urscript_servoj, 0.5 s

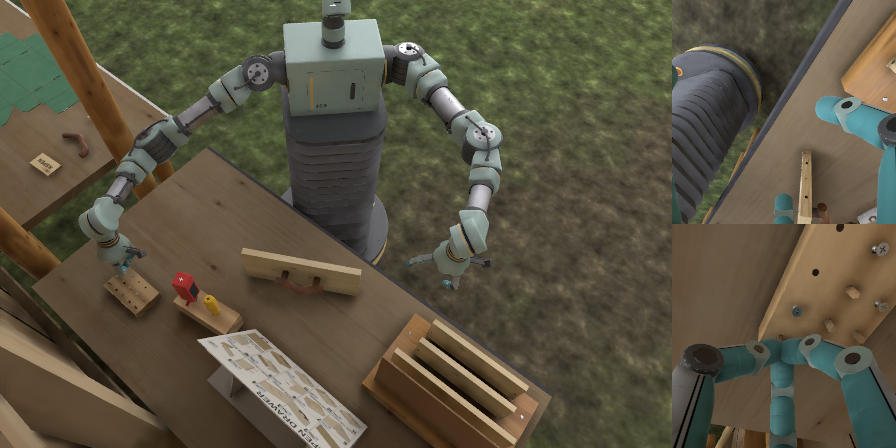R joints 40 62 -24 54 92 -105 61, 446 -682 817, 7 -8 -99, 64 -76 10, 0, tips 0 -9 143, 5 1 142, -6 2 142. L joints 94 25 -98 53 -116 114 2, 616 238 956, -14 -3 -99, 97 22 -14, 125, tips 0 35 146, 76 -44 144, -76 -44 144. Torso joints 357. Base. Camera 1151 -135 2141, -51 7 -86, 11 99 2
servoj([0.6952, 1.0868, -0.4212, 0.9372, 1.6089, -1.8274, 1.0621]) # right
rq_move(255) # right
set_thumb([0.000, -0.009, 0.143]) # right
set_index([0.005, 0.001, 0.142]) # right
set_middle([-0.006, 0.002, 0.142]) # right
servoj([1.6440, 0.4433, -1.7118, 0.9209, -2.0213, 1.9953, 0.0308]) # left
rq_move(31) # left
set_thumb([0.000, 0.035, 0.146]) # left
set_index([0.076, -0.044, 0.144]) # left
set_middle([-0.076, -0.044, 0.144]) # left
set_torso([0.357])
set_base([0.000, 0.000, 0.0000])

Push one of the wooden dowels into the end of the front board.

servoj([0.6838, 1.0731, -0.4211, 0.9156, 1.5871, -1.7926, 1.0374]) # right
rq_move(230) # right
set_thumb([0.000, -0.014, 0.147]) # right
set_index([0.014, 0.007, 0.147]) # right
set_middle([-0.014, 0.007, 0.147]) # right
rq_move(32) # left
set_index([0.075, -0.045, 0.144]) # left
